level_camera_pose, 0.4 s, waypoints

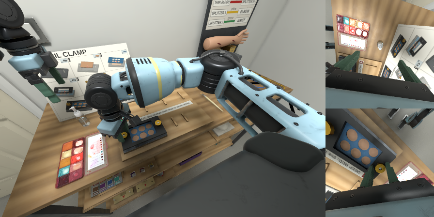R -152 375 220, 0 100 0, -21 0 -98, 33. L -367 226 312, 0 100 -1, -44 1 90, 110. Base. Head -24 46. Camera 434, 0 72 69, 100 0 0
R462594305500600500479500402033 L408557328500600499456501590110 B500500500 E500500

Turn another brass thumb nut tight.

R462594305500600500469500405014
